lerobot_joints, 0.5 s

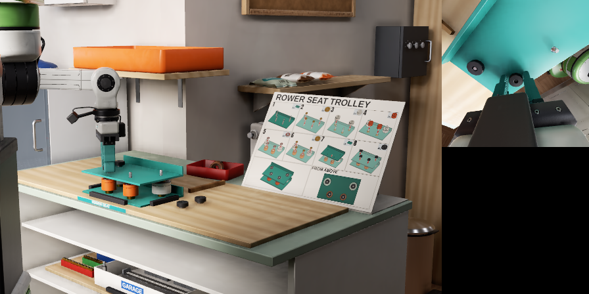R joints -30 87 94 114 -86 -88 -6, 675 -174 91, 0 0 -100, -98 -21 0, 35. Torso joints 430. Base. Camera -1092 -309 449, 98 -9 -17, -9 -100 0
{"j1.pos": -30.5, "j2.pos": 87.2, "j3.pos": 93.8, "j4.pos": 114.4, "j5.pos": -85.9, "j6.pos": -87.6, "j7.pos": -6.2, "grip.pos": 37, "t1.pos": 430.4, "forward.pos": 0.0, "left.pos": 0.0, "turn_left.pos": 0.0}

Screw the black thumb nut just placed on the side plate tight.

{"j1.pos": -30.7, "j2.pos": 84.5, "j3.pos": 91.9, "j4.pos": 114.5, "j5.pos": -84.1, "j6.pos": -90.5, "j7.pos": -71.6, "grip.pos": 37, "t1.pos": 432.2, "forward.pos": 0.0, "left.pos": 0.0, "turn_left.pos": 0.0}
